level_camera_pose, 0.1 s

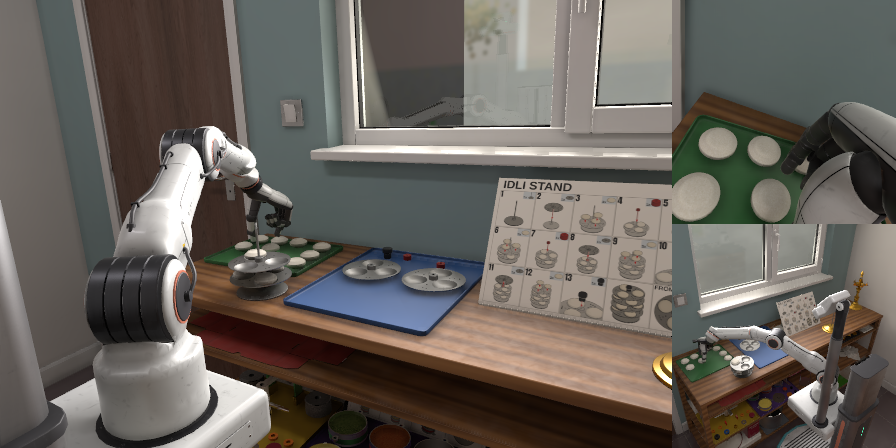R -241 425 1537, -15 98 15, 70 0 72, 43, tips 22 22 176, 21 111 178, 9 62 105, -14 57 94, -31 56 85. Base. Camera 1312, -1 25 97, 100 6 0
R440606634485598515570500572043t500500500i500500500m500500500r500500500l500500500 B500500500

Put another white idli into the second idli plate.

R440607635485598515570500571043m500500499r500501499
